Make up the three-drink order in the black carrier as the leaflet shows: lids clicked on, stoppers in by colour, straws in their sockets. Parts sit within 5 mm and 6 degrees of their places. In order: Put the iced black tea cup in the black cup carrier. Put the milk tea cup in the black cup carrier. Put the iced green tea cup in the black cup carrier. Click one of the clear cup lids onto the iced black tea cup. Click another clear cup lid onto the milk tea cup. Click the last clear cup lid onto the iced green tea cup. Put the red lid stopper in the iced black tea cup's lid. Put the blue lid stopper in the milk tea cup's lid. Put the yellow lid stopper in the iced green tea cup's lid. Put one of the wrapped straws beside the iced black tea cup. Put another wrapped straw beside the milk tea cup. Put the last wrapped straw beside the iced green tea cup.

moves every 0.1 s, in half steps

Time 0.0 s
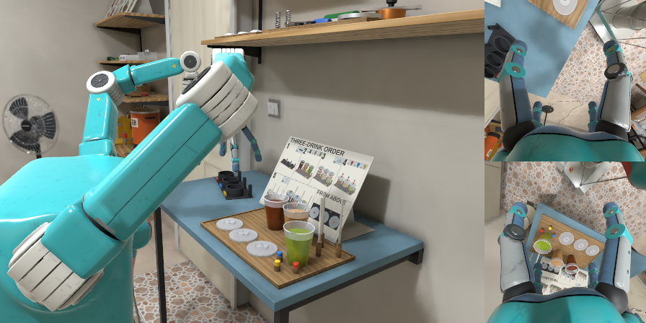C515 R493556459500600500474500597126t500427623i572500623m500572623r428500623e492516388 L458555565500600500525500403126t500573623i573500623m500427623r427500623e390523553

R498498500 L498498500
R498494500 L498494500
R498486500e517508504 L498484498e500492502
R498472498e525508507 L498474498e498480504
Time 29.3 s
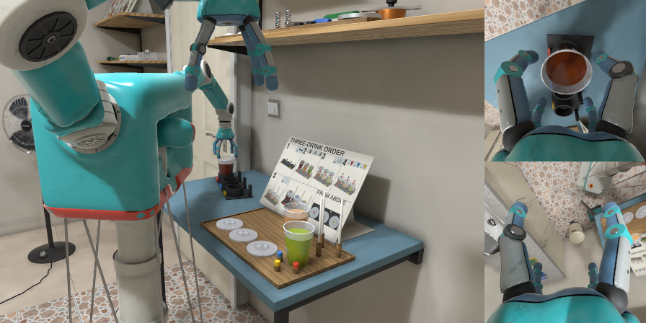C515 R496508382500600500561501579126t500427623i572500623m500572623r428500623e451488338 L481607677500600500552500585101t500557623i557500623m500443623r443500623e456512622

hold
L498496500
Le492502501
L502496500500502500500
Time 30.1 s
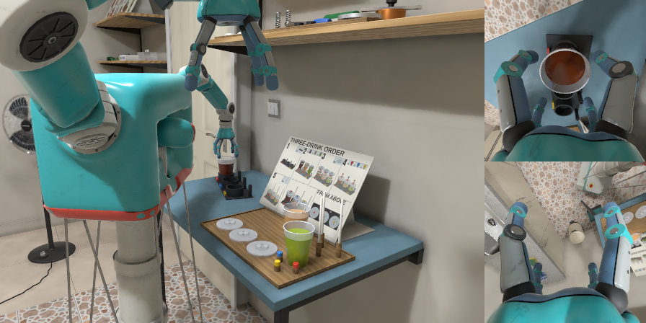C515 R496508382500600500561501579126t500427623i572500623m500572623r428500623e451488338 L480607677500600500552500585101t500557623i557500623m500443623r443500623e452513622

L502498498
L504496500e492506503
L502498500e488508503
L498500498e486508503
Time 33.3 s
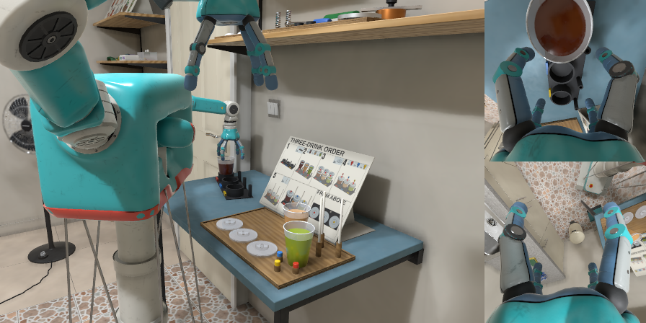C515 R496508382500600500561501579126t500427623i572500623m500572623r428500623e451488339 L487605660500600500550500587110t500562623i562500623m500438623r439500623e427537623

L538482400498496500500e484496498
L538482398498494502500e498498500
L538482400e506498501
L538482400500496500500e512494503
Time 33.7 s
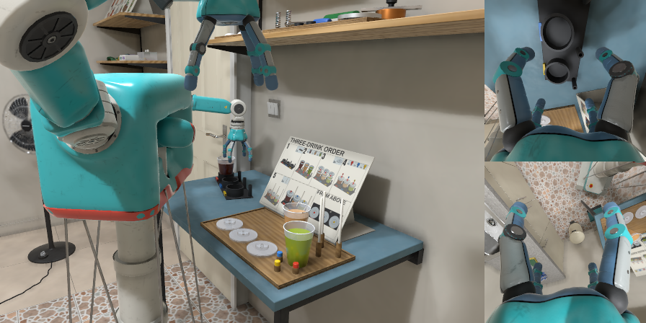C515 R496508382500600499561501579126t500427623i572500623m500572623r428500623e451488339 L494601641500600500547500588110t500562623i562500623m500438623r438500623e426536623

L536482400498494500500
L536482400498494500500
L536482400500496500500
L538482402500496500500
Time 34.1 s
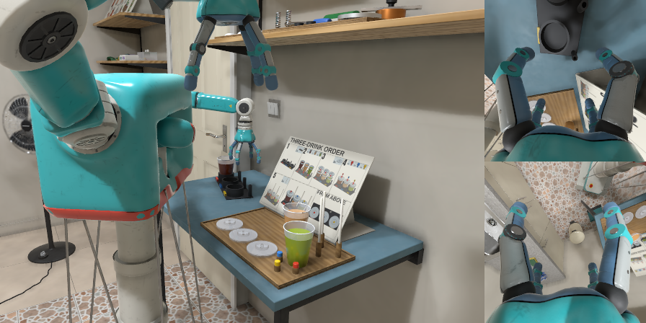C515 R496508382500600499561501579126t500427623i572500623m500572623r428500623e451488338 L504597617500600501544499590110t500562623i562500623m500438623r438500623e431534624

L538482402498494500500
L538480400498494500500
L536480404500494500500
Re500500500 L535482406500494500500e570494497
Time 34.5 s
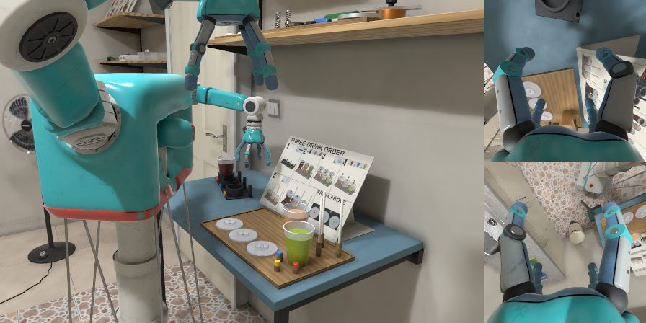C515 R496508382500600499561501579126t500427623i572500623m500572623r428500623e451488339 L512593595500600501540500592110t500562623i562500623m500438623r438500623e445529625

L535482408e570518493
L536480406498496498500e577542486
L538480404498494498500e586552477
L538482402500494500500e595552468
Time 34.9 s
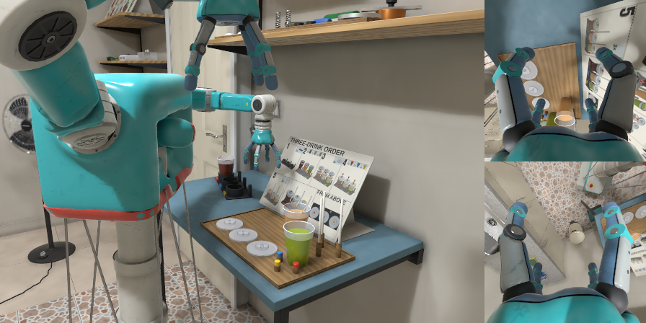C515 R496508382500600499561501579126t500427623i572500623m500572623r428500623e451488338 L519590576500600500538500593110t500562623i562500623m500438623r438500623e462536622

L540482399500494500500
L540482399e600534452
L540482399498496498500e595518448
L540484401498494498500e593498444
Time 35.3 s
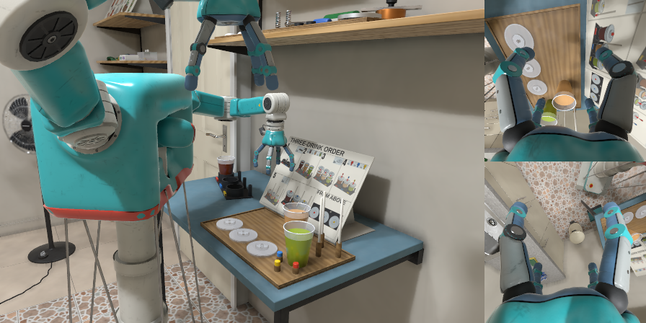C515 R496508382500600499561501579126t500427623i572500623m500572623r428500623e451488339 L529587551500600500534500594110t500562623i562500623m500438623r438500623e484544611

L540490401500494500500e590492438
L540496401500494500500e584494433
L540504401e577500426
L538516402498496498500e566512421
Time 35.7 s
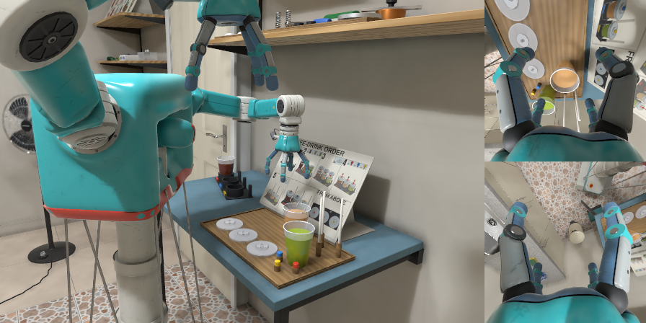C515 R496508382500600499561501579126t500427623i572500623m500572623r428500623e451488338 L538587530500600500531500595110t500562623i562500623m500438623r438500623e503543596

L533528414498494498500
L523546435
L514554460
L506548483
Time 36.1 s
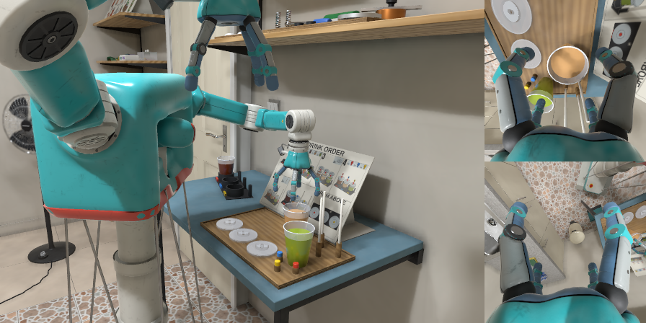C515 R497508382500600500561501579126t500427623i572500623m500572623r428500623e451488338 L543597517500600500529500596110t500562623i562500623m500438623r438500623e510549583

L502534496
L498516502
L498502500500500500500
hold
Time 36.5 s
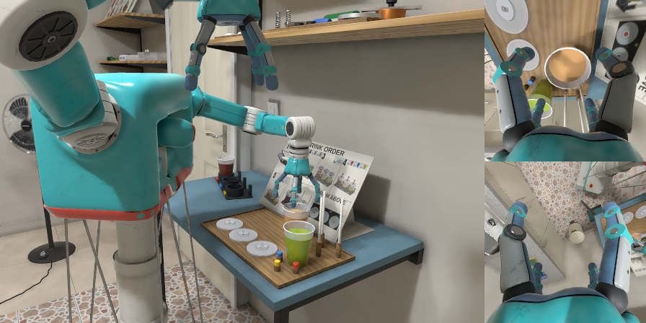C515 R496508382500600500561501579126t500427623i572500623m500572623r428500623e451488338 L543601517500600500529500596110t500562623i562500623m500438623r438500623e510551583

hold
hold
hold
hold
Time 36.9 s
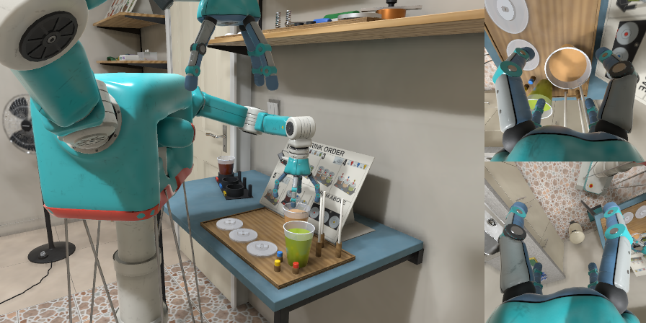C515 R496508382500600500561501579126t500427623i572500623m500572623r428500623e451488338 L543601517500600500529500596110t500562623i562500623m500438623r438500623e510551583

L496498502
hold
hold
hold
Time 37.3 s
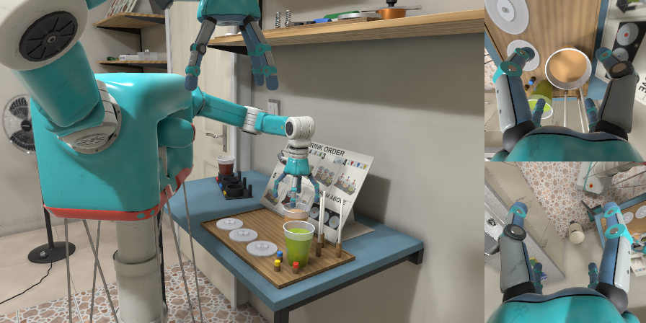C515 R496508382500600500561501579126t500427623i572500623m500572623r428500623e451488338 L542601517500600500529500596110t500562623i562500623m500438623r438500623e509551583

L502510502t500492500i493500500m500507500r506500500
L504526504t500487500i487500500m500512500r511500500
L502544504i488500500m500512500r511500500
L500552504t500493500i488500500m500512500r511500500
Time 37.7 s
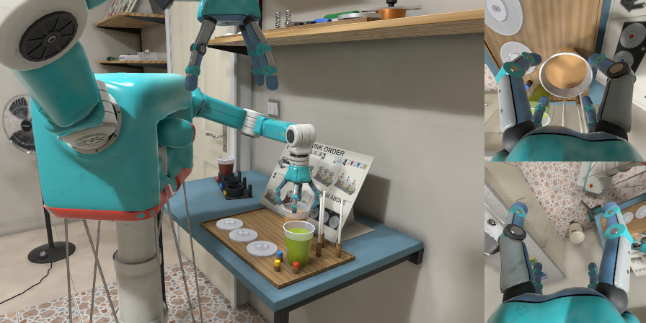C515 R496508382500600500561501579126t500427623i572500623m500572623r428500623e451488338 L543608518500600500529500596087t500550623i551500623m500449623r449500623e509554583

L500548502i489500500m500511500r511500500
L500536502t500497500i495500500m500505500r504500500
L498518500t500495500i495500500m500505500r505500500
Lt500501500i499500500m500501500r501500500
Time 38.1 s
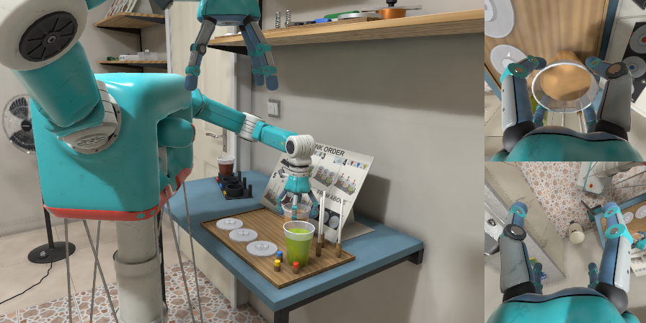C515 R496508382500600500561501579126t500427623i572500623m500572623r428500623e451488338 L543615518500600500529500596077t500546623i544500623m500456623r455500624e507558582

Lt500501500i493500499m500507499r507500499
Lt500496500i486500498m500514498r514500498
Lt500489499i478500496m500522496r522500496
Li479500496m500521496r521500496
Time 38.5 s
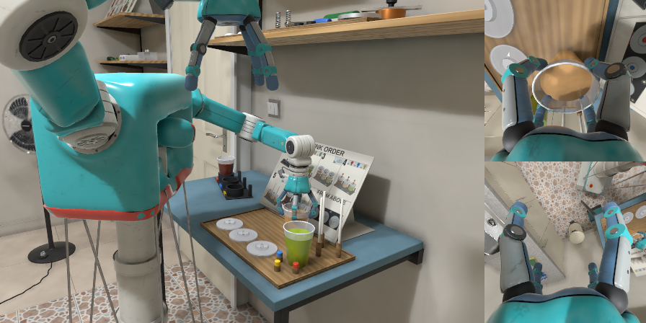C515 R497508382500600500561501579126t500427623i572500623m500572623r428500623e451488338 L543615518500600500529500596072t500544623i542500623m500459623r457500623e507558582

L498494500r521500496
L498480502i479500496
L497460506
L488442523
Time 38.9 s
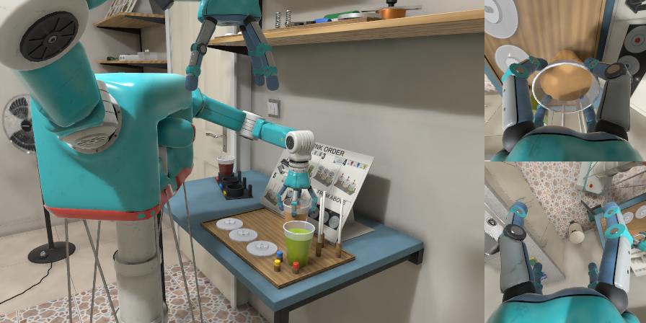C515 R497508382499600500561501579126t500427623i572500623m500572623r428500623e451488338 L543610519500600500529500596072t500544623i542500623m500459623r457500623e507556583

L479430546500502500500
L467434570500504500500
L459446587500506500500
L456460595500506500500
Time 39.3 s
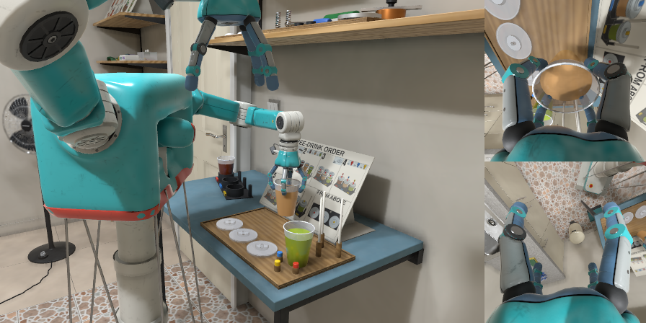C515 R497508382499600500561501579126t500427623i572500623m500572623r428500623e451488338 L537599533500600499531500595072t500544623i542500623m500459623r457500623e501548597

L456468597500506500500
L454476599500506500500
L454480599500506500500
L454484599502506500500
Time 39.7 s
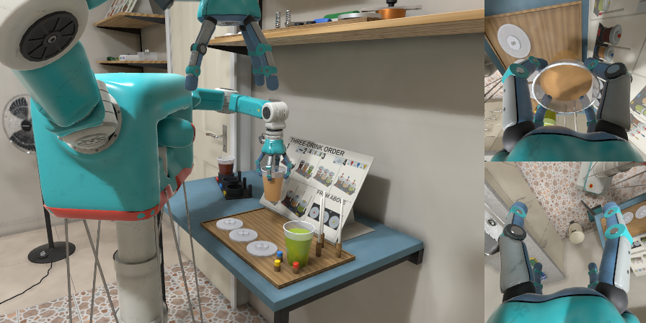C515 R496508382499600500561501579126t500427623i572500623m500572623r428500623e451488338 L527594557501600499536500593072t500544623i542500623m500459623r457500623e483536613

L456486599502506500500
L456486601500506500500
L456488599500506500500
L456488601
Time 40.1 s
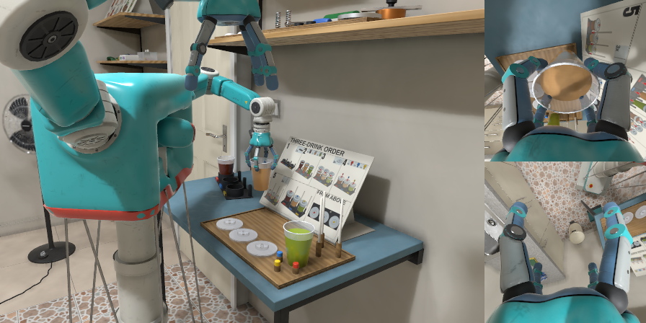C515 R496508383499600500561501579126t500427623i572500623m500572623r428500623e451488339 L517593579500600499540500592072t500544623i542500623m500459623r457500623e464518621

L456488601500504500500
L456486601502506500500
L456486601502506500500
L456488601500506500500
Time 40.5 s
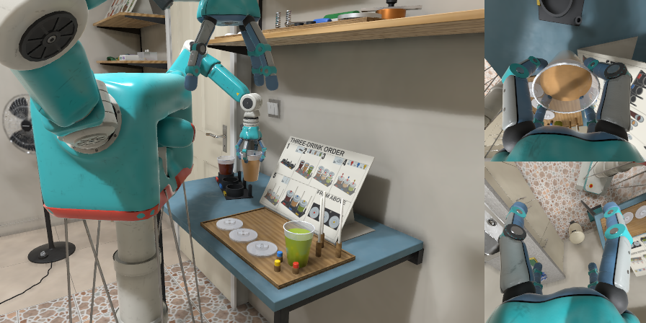C515 R496508382500600500561501579126t500427623i572500623m500572623r428500623e451488339 L508591601500600500543500590072t500544623i542500623m500459623r457500623e452495617

L456490603500506500500i479499496r521499496
L456490603500506500500i479499496r521499496
L456492601502506500500i479499495r521499495
L456494601502506500500i479499495r521499495
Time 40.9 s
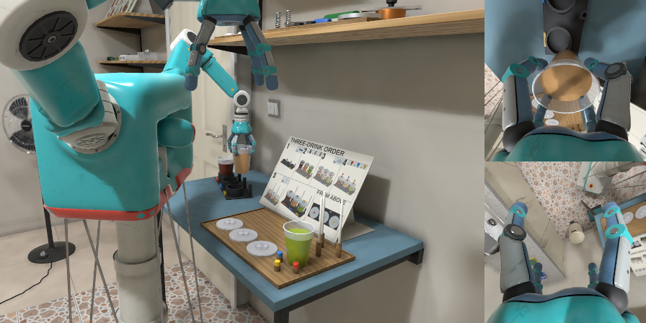C515 R496508382500600500561501579126t500427623i572500623m500572623r428500623e451488338 L498591624500600500547500588072t500544623i542500623m500459623r457500623e447486612

L456500601500506500500i479499495r521499495
L456506601500506500500i479499495r521499495
L456516597502506500500i479499495r521499495
L464528582502506500500i479499495r521499495
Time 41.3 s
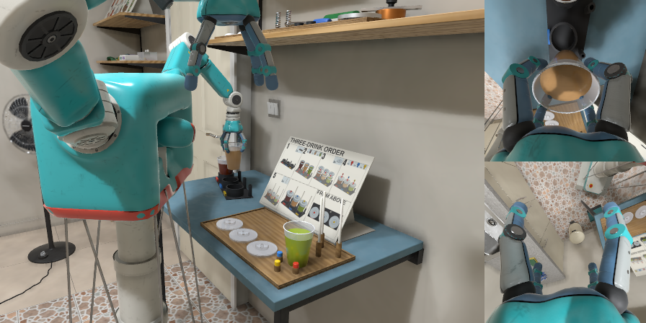C515 R496508382500600500561501579126t500427623i572500623m500572623r428500623e451488338 L489594645500600500551500586072t500544623i542500623m500459623r457500623e446488614

L472538563i479499495r521499495
L485540534500502500500i479498495r521498495
L493536513i479498495r521498495
L498518502i479498495r521498495
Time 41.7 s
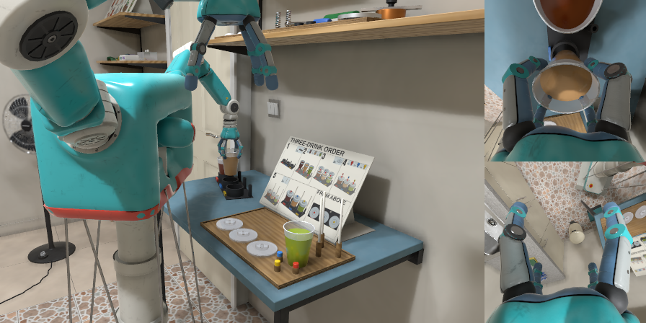C515 R496508383500600500561501579126t500427623i572500623m500572623r428500623e451488338 L486603652500600499552501585072t500544623i542500623m500459623r457500623e448496617

L498502498i479498495r521498495
L498496498i479498495r521498495
Li479498495r521498495
Li479498495r521498495
Li479498495r521498495
Li479498495r521498495
Li479498495r521498495
L500498500i479498495r521498495
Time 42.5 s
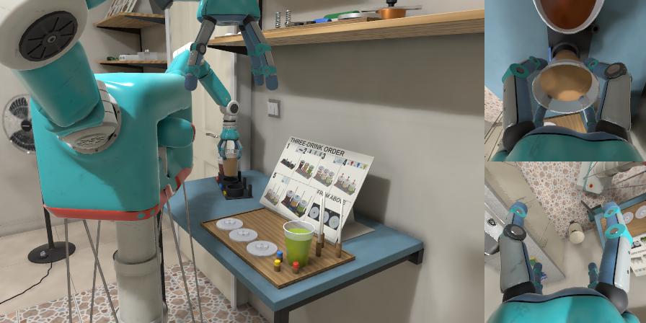C515 R496508382500600500561501579126t500427623i572500623m500572623r428500623e451488338 L486603652500600500552500585072t500544623i542500623m500459623r457500623e448496618

L498512500i479498495r521498495
L496526498i479498495r521498495
L496540498i479498495r521498495
L500546500i479498495r521498495
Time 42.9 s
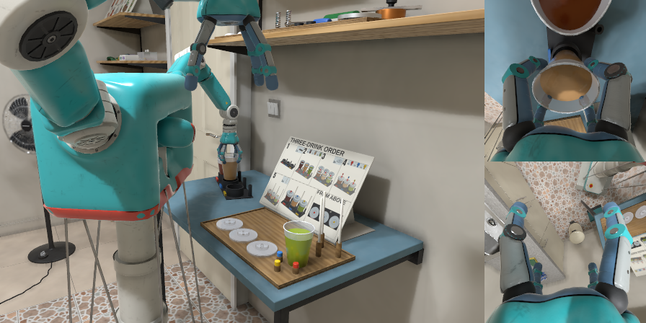C515 R496508382500600500561501579126t500427623i572500623m500572623r428500623e451488338 L486609651500600500552500585072t500544623i542500623m500459623r457500623e450500619

L500542500i479498495r521498495
L500532500i479498495r521498495
L498520500i479498495r521498495
L498512500i479498495r521498495
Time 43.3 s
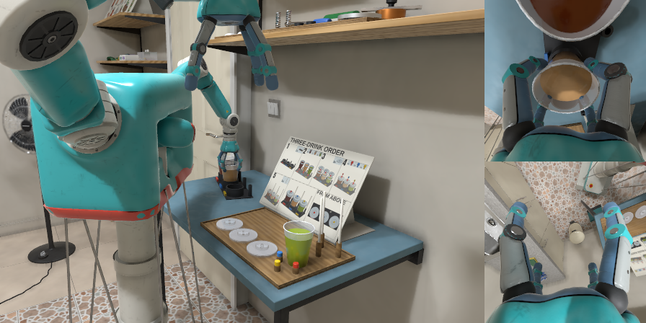C515 R496508382500600500561501579126t500427623i572500623m500572623r428500623e451488338 L486617651500600500552501585072t500544623i542500623m500459623r457500623e452506621

L500504500i479498495r521498495
Li480498496r521498496
Li480497496r521497496
Li480497496r521497496
L498504498t500494499i484498497m500515497r516498497
Lt500498500i495499500m500505500r506499500
L498500500t500501500i501500500m500499500r499500500
Lt500502500i502500500m500498500r498500500
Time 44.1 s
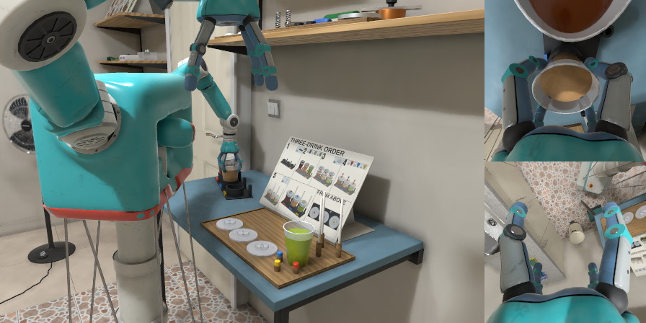C515 R496508382500600500561501579126t500427623i572500623m500572623r428500623e451488338 L486618651500600500552500585074t500545623i543500623m500458623r456500623e452507621

L498498500t500503500i503500500m500497500r497500500
L498496498t500504500i504500500m500496500r496500500
L498492498t500511500i512500500m500487500r488500500
L500490500t500515500i517500500m500483500r484500500
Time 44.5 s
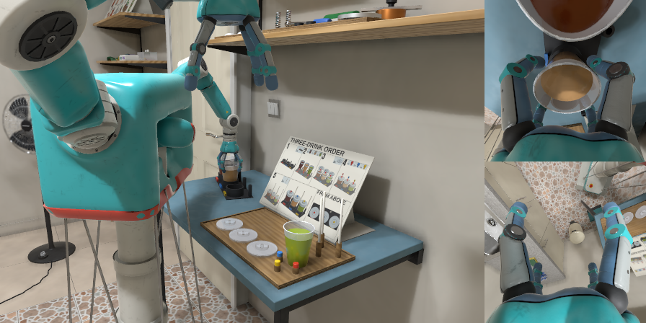C515 R496508382500600500561501579126t500427623i572500623m500572623r428500623e451488338 L486617651500600500552500585085t500551623i548500623m500452623r451500623e452506621

L500488500
L500476500t500506500m500492500
L500464498
L501452494
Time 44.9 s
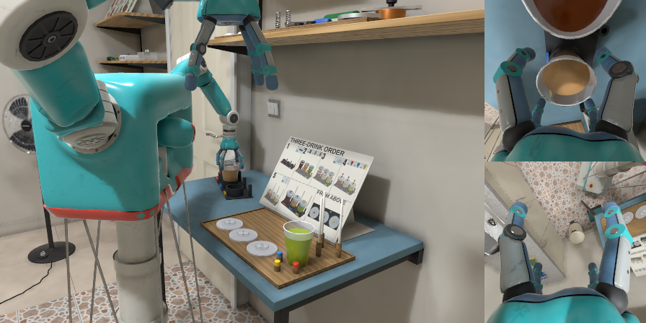C515 R496508382500600499561501579126t500427623i572500623m500572623r428500623e451488338 L486613651500600500552500585111t500562623i562500623m500438623r438500623e451503620

L506448483
L518450462
L532456436
L541464413e489472487
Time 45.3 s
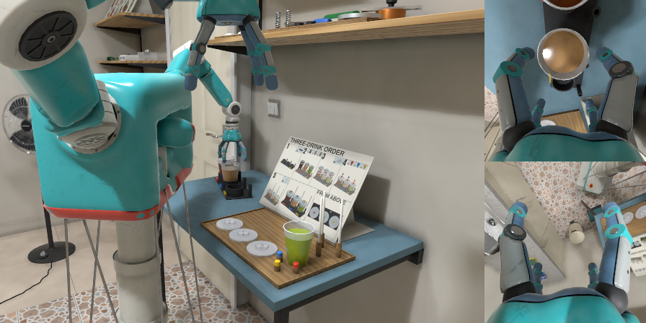C515 R496508382500600499561501579126t500427623i572500623m500572623r428500623e451488338 L490602643500600500552500585111t500563623i562500623m500438623r438500623e448494617

L546470399e493482491
L547476395e500492496
L545480395
L545482393498500500500
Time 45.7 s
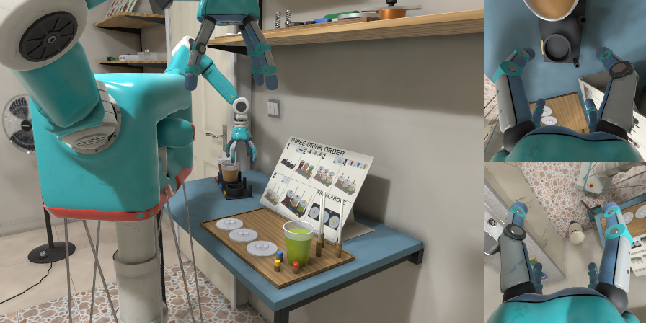C515 R496508382500600499561501579126t500427623i572500623m500572623r428500623e451488339 L500597621500600500552499585111t500563623i562500623m500438623r438500623e448492615

L545484391
L543486391
L541488389
L541488389500500502500
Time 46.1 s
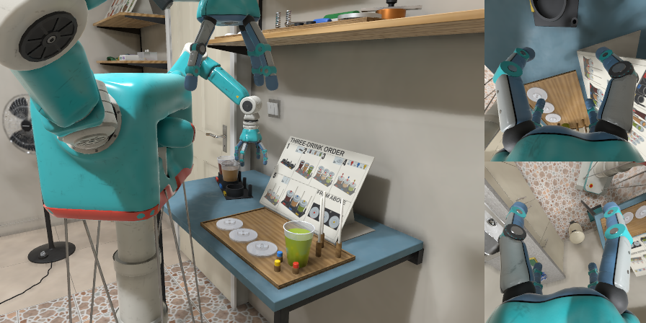C515 R496508382500600500561501579126t500427623i572500623m500572623r428500623e451488338 L509594600501600500552500585111t500563623i562500623m500438623r438500623e453499618

L541486389
L539486389
L537486388e576588498
L534486386498500500500e589584483
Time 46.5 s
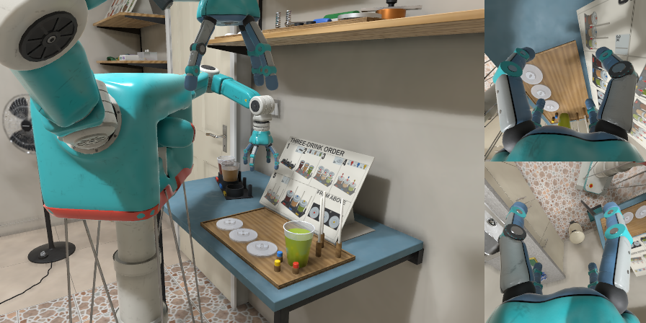C515 R496508382500600499561501579126t500427623i572500623m500572623r428500623e451488338 L519591572500600500552500585111t500562623i562500623m500438623r438500623e467518620

L535486388e593578470
L533488388e600572453
L532488386e602562439
L530486386
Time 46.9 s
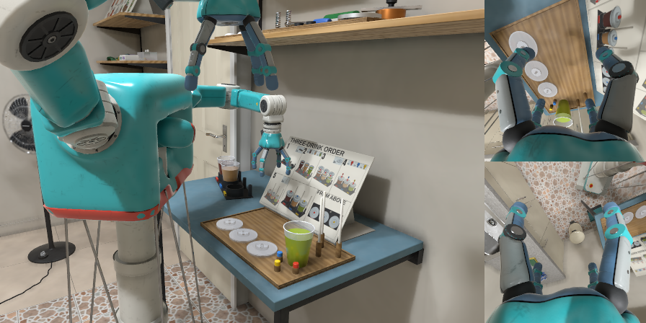C515 R496508382500600499561501579126t500427623i572500623m500572623r428500623e451488338 L526588548500600500552500585111t500562623i562500623m500438623r438500623e488534611

L528484386
L528486386
L526486385
L524484385
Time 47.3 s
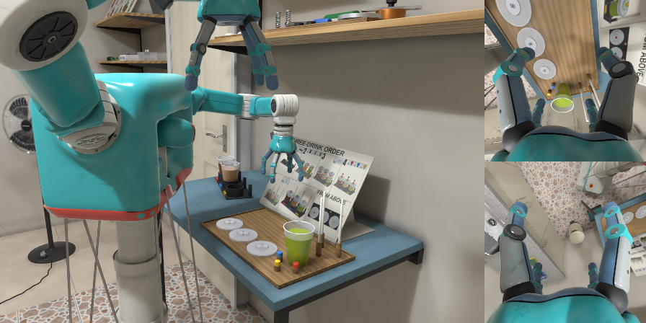C515 R496508382500600499561501579126t500427623i572500623m500572623r428500623e451488338 L532585522500600500552500585111t500562623i562500623m500438623r438500623e508541591

L524486383
L522490383
L520498385
L517516396
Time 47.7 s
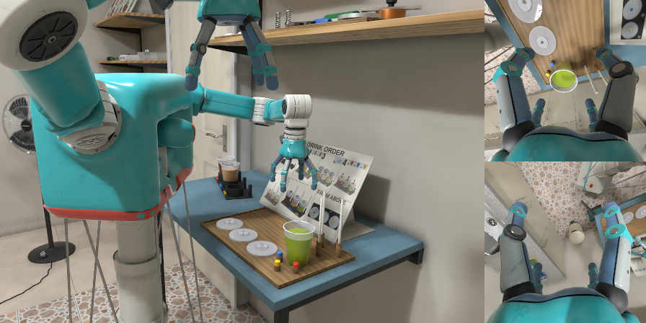C515 R496508382500600499561501579126t500427623i572500623m500572623r428500623e451488338 L537584497500600500552500585111t500562623i562500623m500438623r438500623e519542567

L513536408
L508556437
L504568463
L503560486
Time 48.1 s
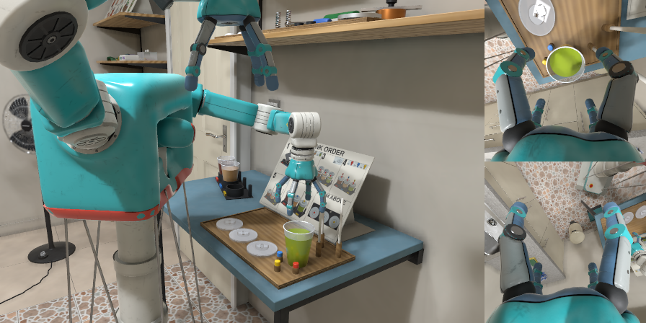C515 R496508382500600500561501579126t500427623i572500623m500572623r428500623e451488338 L540595482500600500552500585111t500562623i562500623m500438623r438500623e521547553

L500542496
L498520500
hold
L498498500
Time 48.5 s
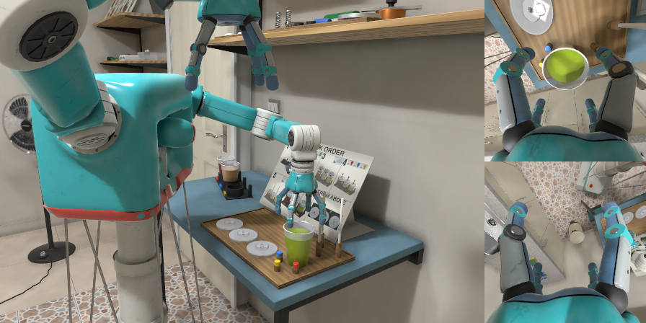C515 R496508382500600500561501579126t500427623i572500623m500572623r428500623e451488338 L540601482500600500552500585111t500562623i562500623m500438623r438500623e520550553

hold
hold
L498510502t500491500i491500500m500508500r508500500
L500526504t500487500i488500500m500512500r512500500
L500542504i488500500m500512500r512500500
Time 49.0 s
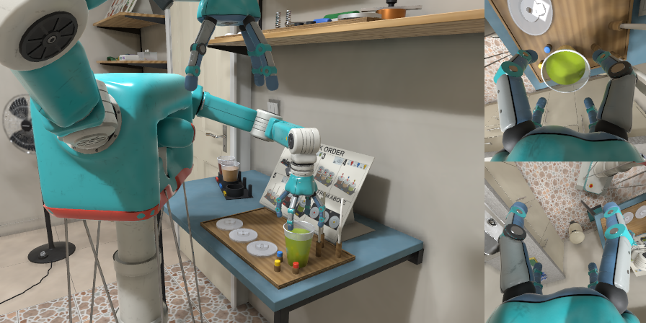C515 R496508382500600500561501579126t500427623i572500623m500572623r428500623e451488338 L540604482500600500553500585098t500555624i555500623m500444623r444500623e519551553

L500550502t500494500i488500500m500512500r512500500
L498544500t500497500i490500500m500511500r511500500
L498534500t500496500i495500500m500505500r505500500
L498516500t500494500i499500500m500501500r505500500
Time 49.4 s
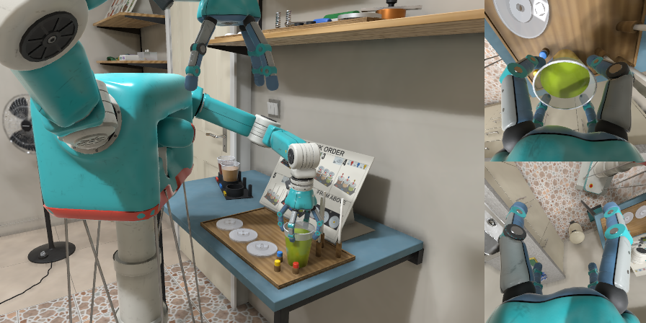C515 R496508382500600500561501579126t500427623i572500623m500572623r428500623e451488338 L540614482500600500553500585080t500548623i545500623m500455623r455500623e518556552

Lt500501500i499500500m500501500r501500500
L500498500t500501499i493500499m500507499r507500499
Lt500496500i485500498m500515498r514500498
Lt500489499i478500496m500522496r522500496
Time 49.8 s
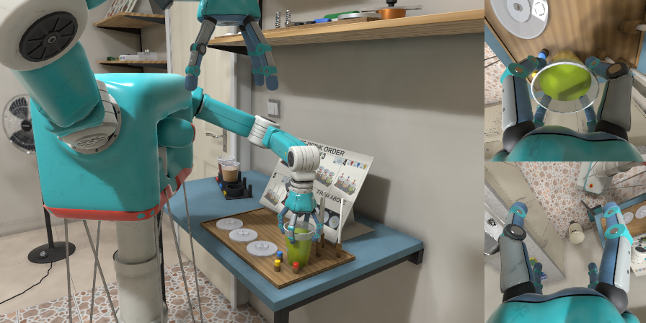C515 R496508382500600500561501579126t500427623i572500623m500572623r428500623e451488338 L540615482500600500553500585073t500545623i543500623m500458623r458500623e518556552

Lr521500496
L498494500i479500496m500520496
L498480500
L498460500
L498434502
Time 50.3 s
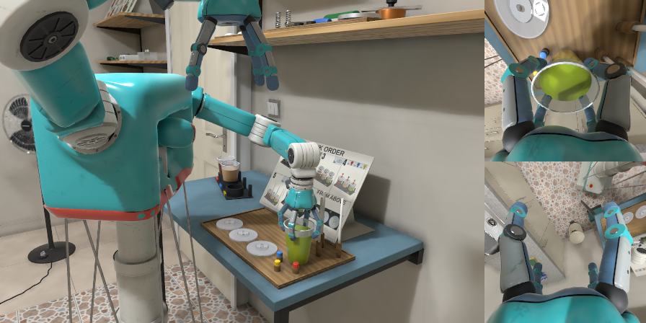C515 R497508382500600500561501579126t500427623i572500623m500572623r428500623e451488338 L540611482500600500552500585072t500544623i543500623m500459623r458500623e518555553

L495414507
L490412523
L484424542
L477448565
